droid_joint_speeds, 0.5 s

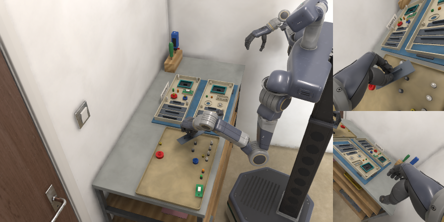R joints 89 47 -36 105 89 -107 -31, 353 -386 231, 11 22 -97, 84 50 21, 66, tips 14 6 125, 21 87 126, 4 87 125, -12 88 122, -28 89 109. L joints 67 15 -36 115 41 -94 -37, 423 298 94, 9 -4 -100, -92 39 -10, 0, tips 15 -40 124, 25 -53 126, 6 -54 125, -10 -42 57, -22 -41 51. Torso joints 589. Base. Camera -84 1281 1228, 41 -63 -66, -86 -51 -5

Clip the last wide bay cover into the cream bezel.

[0.00, 0.00, 0.00, 0.00, 0.00, 0.00, 0.00, 0.31, 0.000, 0.000, 0.000, 0.000, 0.000, 0.000, 0.000, 0.000, 0.000, 0.000, 0.000, 0.000, 0.000, 0.000, 0.000, -0.19, 0.10, -0.11, -0.08, 0.29, -0.15, -0.27, 1.00, 0.000, 0.000, 0.000, 0.000, 0.000, 0.000, 0.000, 0.000, 0.000, 0.001, -0.003, -0.002, 0.000, 0.000, 0.000, 0.000, 0.000, 0.000, 0.000]
